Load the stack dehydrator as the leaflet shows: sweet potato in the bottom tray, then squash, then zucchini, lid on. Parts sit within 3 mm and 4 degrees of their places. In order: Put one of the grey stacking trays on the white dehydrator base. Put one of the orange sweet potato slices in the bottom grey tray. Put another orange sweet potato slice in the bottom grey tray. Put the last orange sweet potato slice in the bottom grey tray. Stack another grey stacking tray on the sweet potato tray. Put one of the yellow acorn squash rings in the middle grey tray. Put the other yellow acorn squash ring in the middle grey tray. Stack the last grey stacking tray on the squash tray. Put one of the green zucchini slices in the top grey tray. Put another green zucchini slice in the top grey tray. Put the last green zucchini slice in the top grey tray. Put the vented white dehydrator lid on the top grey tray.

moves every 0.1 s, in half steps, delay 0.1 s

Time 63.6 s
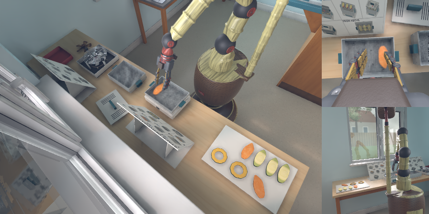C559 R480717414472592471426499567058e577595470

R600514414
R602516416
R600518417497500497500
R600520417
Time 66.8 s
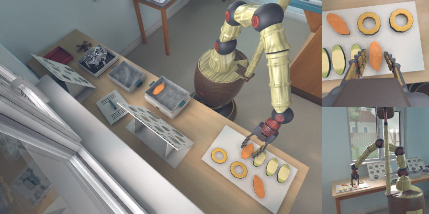C559 R596749316471591471429500570058e597620415

hold
R500498503500500500486
hold
hold
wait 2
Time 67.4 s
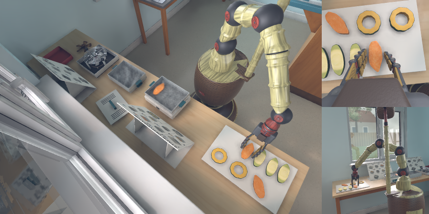C559 R596750316471591471429500570058e597620415

hold
hold
hold
hold
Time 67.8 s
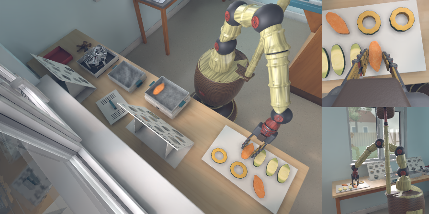C559 R596750316471591470429500570046e597620415

hold
R498472504
R492446509
R470422526
R443422550
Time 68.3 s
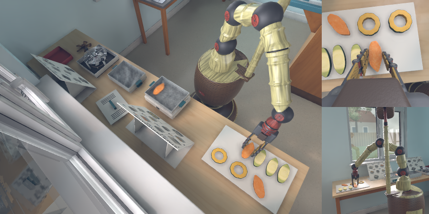C559 R596746317471591471429500570046e596618418

R421432570500500500500
R410446579
R404460585501498501500
R403468586
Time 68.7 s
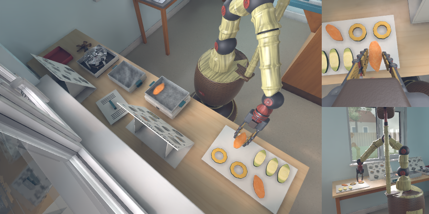C559 R581733329472591470428501570046e589608434

R401474587
R401476587
R401478587500500500500
R400480589
